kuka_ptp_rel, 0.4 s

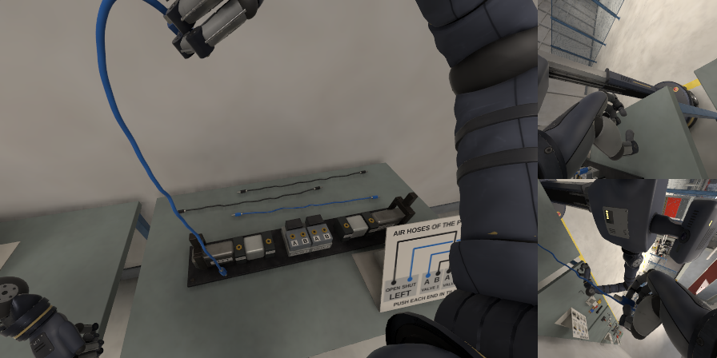R joints 116 33 -65 92 -29 82 64, 373 3 707, 29 79 -54, -94 15 -29, 3, tips 16 34 107, 19 58 108, 6 45 63, -10 43 56, -22 41 51. L joints 61 83 -96 110 -65 76 24, 273 340 149, 11 -36 -92, 96 29 0, 16, tips 17 -25 107, 17 -68 107, 6 -44 75, -9 -40 66, -21 -39 60. Torso joints 881. Base. Camera 128 -22 745, 68 -19 -71, -27 -96 0

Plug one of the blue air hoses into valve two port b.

R: GRIP(0.0)
L: GRIP(16.4)
